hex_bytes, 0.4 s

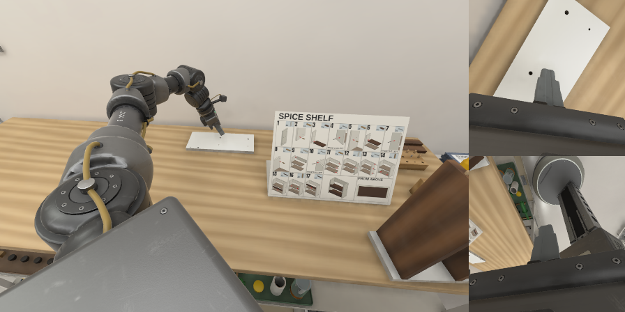R 362 264 -1, -35 94 1, -2 0 -100, 0. L -60 521 744, 41 91 10, 26 0 -97, 0. Base. Head 49 42. Camera 587, 0 67 74, 100 0 0

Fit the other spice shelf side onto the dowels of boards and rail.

800800800800800800FF57EA7FB83F800800800FF4800800800800800
